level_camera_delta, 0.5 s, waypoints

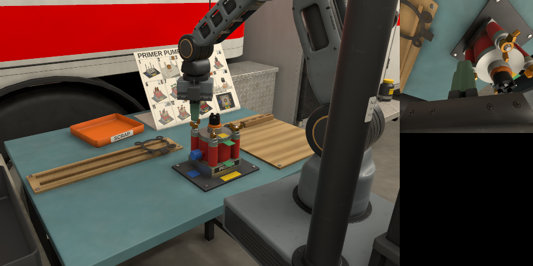R -11 322 883, -1 100 0, 99 1 -10, 0. Base. Camera 466, 0 39 92, 100 -1 0

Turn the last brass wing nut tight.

R510499449500500499500 B500500499
